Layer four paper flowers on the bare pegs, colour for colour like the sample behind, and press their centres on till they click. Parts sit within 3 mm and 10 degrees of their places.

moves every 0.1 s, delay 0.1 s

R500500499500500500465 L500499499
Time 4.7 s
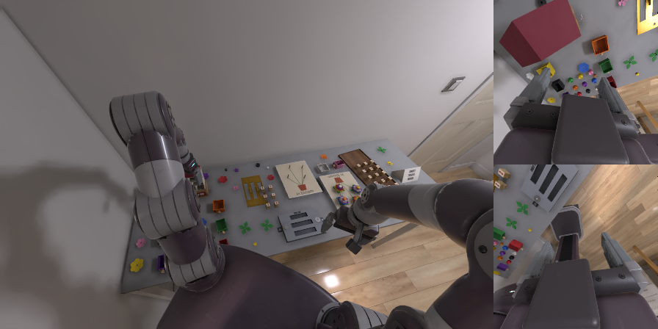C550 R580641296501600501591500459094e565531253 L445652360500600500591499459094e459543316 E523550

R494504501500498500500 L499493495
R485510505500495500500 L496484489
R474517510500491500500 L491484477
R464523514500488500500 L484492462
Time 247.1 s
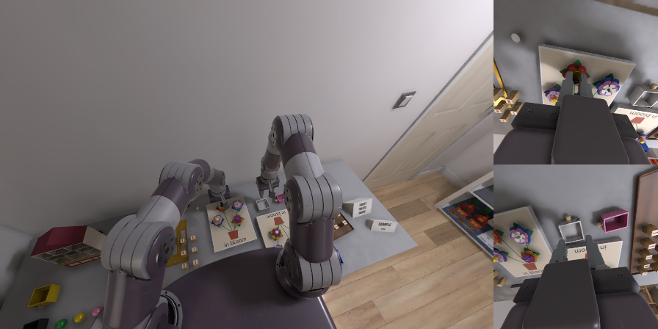C550 R529687362500600500597500526038e532566333 L474699353499600500596501527014e465586312 E483550

hold
L500500498
L500502498
L500503498
L500505498500500499500
L500506498
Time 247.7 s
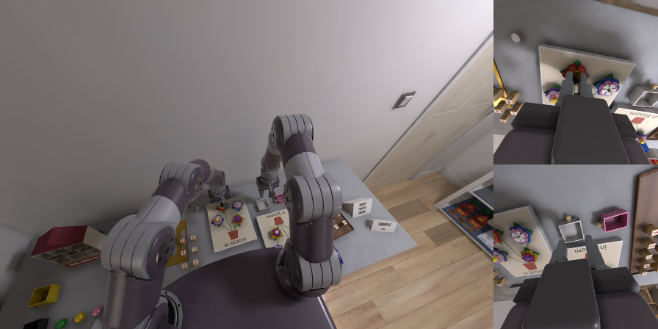C550 R529687362500600500597500526038e532566333 L474700353500600500596500527014e465586312 E483550

L500508498
hold
hold
hold
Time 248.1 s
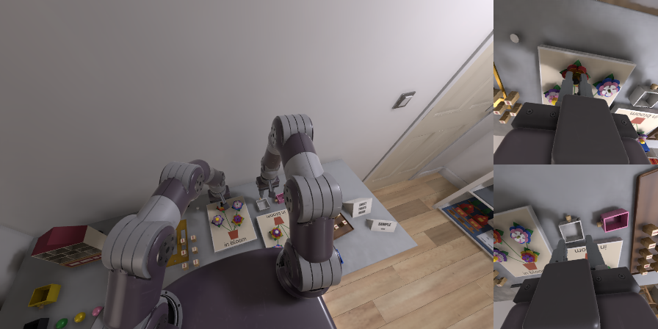C550 R529687362500600500597500526038e532566334 L474700353500600500596500527014e465587313 E483550

L500502498
L500498498
L500496499
L500496500
L500495500
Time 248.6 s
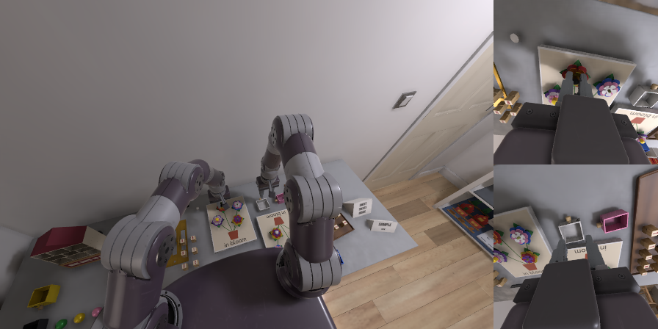C550 R529687362500600500597500526038e532566332 L474700352500600500596500527014e464586312 E483550

hold
L499497500
hold
hold
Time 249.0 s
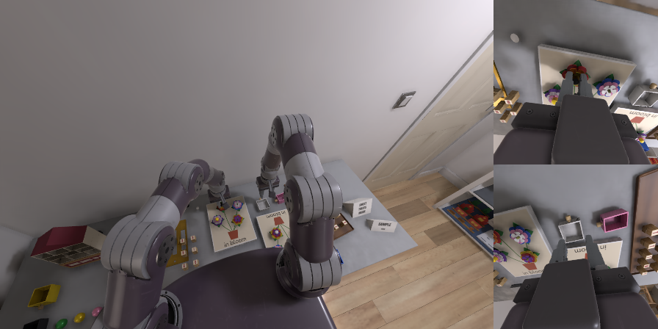C550 R529687362500600500597500526038e532566333 L474700353500600500596500527014e464586312 E483550

L499498500
L500499499
L500501499
L500502499
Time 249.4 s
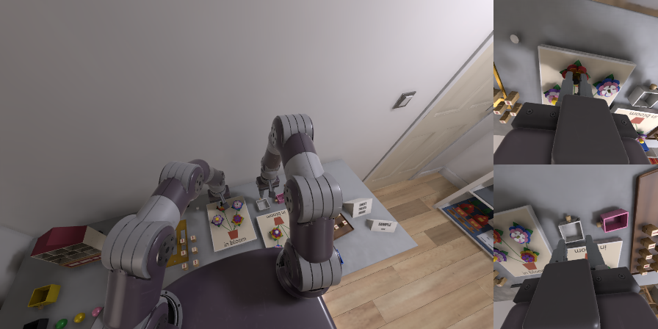C550 R529687362500600500597500526038e532566333 L474700353500600500596500527014e464587312 E483550

L499503498
L499504498
hold
L499505498
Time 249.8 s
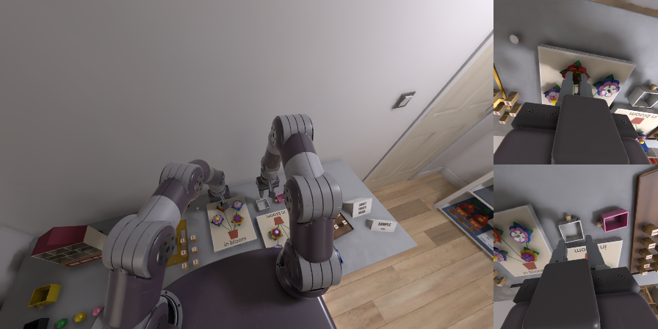C550 R529687362500600500597500526038e532566333 L474700354500600500596500527014e464587313 E483550

hold
hold
L499505498500500500510
L499505498500500500508
hold
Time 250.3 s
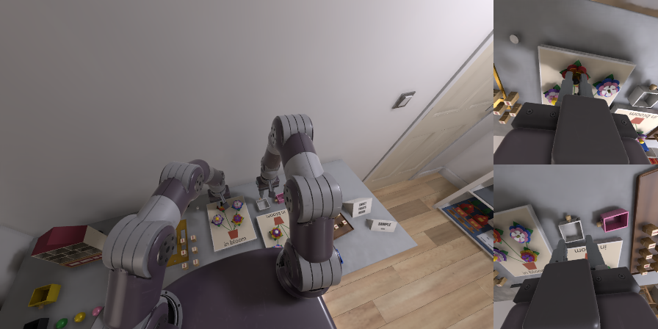C550 R529687362500600500597500526038e532566333 L474701354500600500596500527024e464587313 E483550

hold
L500500498
L500494498
L500489497
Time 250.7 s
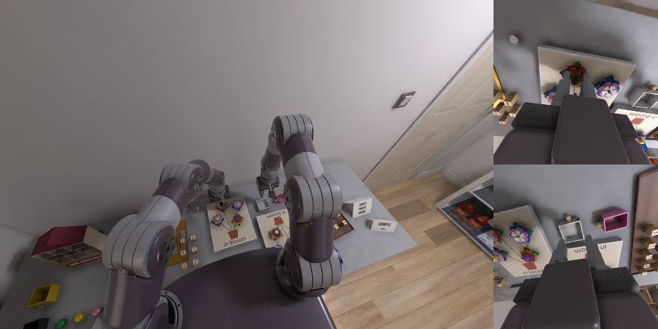C550 R529687362500600500597500526038e532566333 L474700354500600500596500527022e464586312 E483550

L500489495
L500493495
L500496497
hold
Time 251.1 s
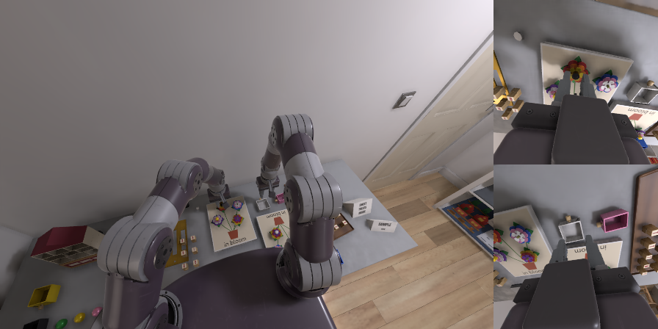C550 R529687362500600500597500526038e532566333 L475697352500600500596500527022e464583311 E483550

hold
L500499499500500500478
hold
hold
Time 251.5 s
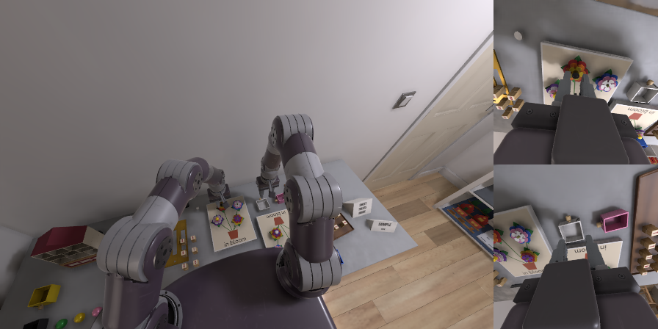C550 R529687362500600500597500526038e532566333 L475696352500600500596500527000e464583311 E483550

hold
L499500499
L499502499
L499505499
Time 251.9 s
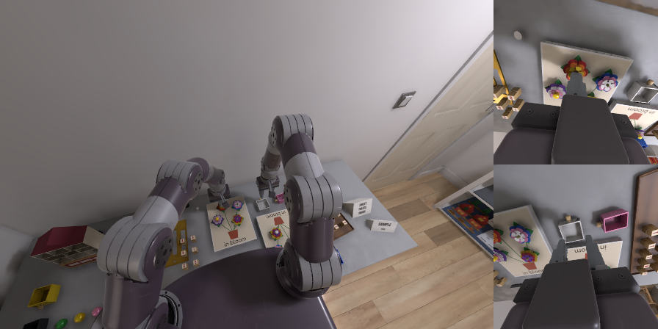C550 R529687362500600500597500526038e532566333 L475697352500600500596500527000e464584311 E483550

hold
L500501499
hold
hold
L500504499
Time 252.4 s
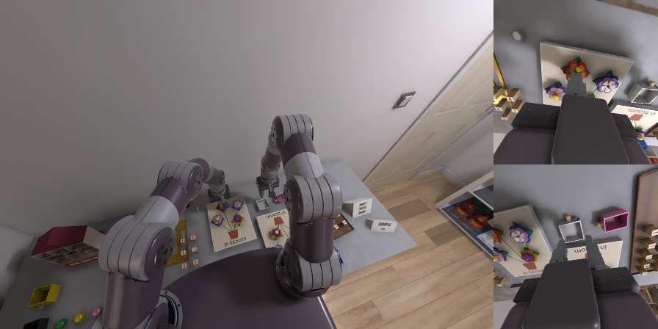C550 R529687362500600500597500526038e532566333 L475698353500600500596500527000e465584312 E483550

L500507499
L500510499
L499513499
hold
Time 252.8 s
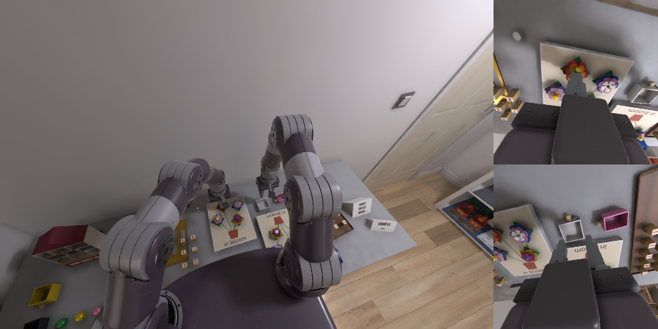C550 R529687363500600500597500526038e532567335 L475698354500600501596500527000e464585313 E483550

hold
L500508499
L500503499
L500502499
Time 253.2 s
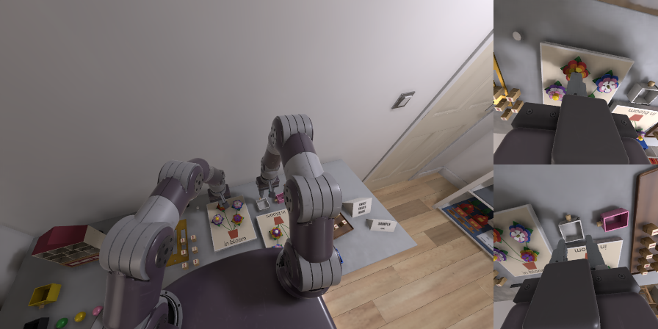C550 R529687362500600500597500526038e532566334 L475698353500600500596500527000e465584312 E483550

hold
hold
L500505499
L500507499
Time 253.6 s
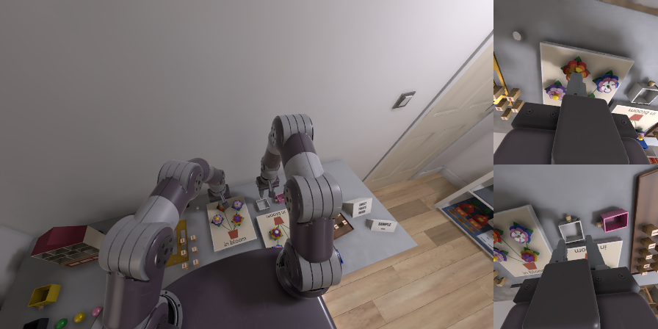C550 R529687362500600500597500526038e532566334 L475698353500600500596500527000e464584312 E483550

L500512499
L500516499
L500517499
L499516499
